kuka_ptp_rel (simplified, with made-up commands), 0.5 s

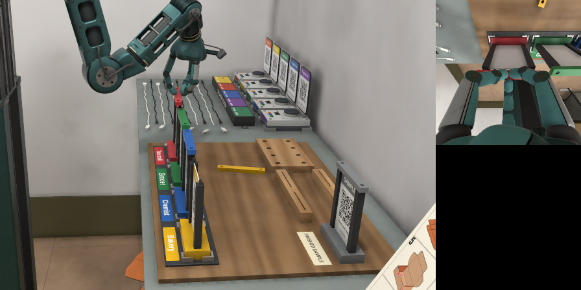R joints -14 6 128 30 -108 154, 357 132 211, -15 0 -99, -51 -86 7, 10, tips 0 -9 148, 9 5 149, -17 10 153. Torso joints 791. Base. Camera 202 -1348 633, 16 92 -36, 99 -16 5

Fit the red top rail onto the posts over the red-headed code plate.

PTP_REL {A1 0.79, A2 3.93, A3 -5.20, A4 2.40, A5 -3.89, A6 1.66}
GRIP(0.0)
